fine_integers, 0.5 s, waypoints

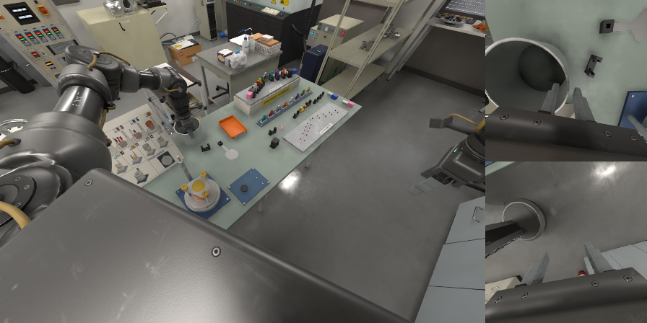R 480 -309 1182, 0 0 -100, 88 -48 0, 69. L 542 518 942, 0 0 -100, -62 -78 0, 28. Base. Camera 115 30 1553, 51 23 -82, 41 -91 0
47954,-30919,118151,27058,15962,-13,6889,54183,51838,94210,-29614,10371,-22,2758,0,0,0

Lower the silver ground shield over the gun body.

47948,-30952,118143,27062,15961,-12,6889,54186,51728,91756,-29605,10372,-45,2758,10,0,0
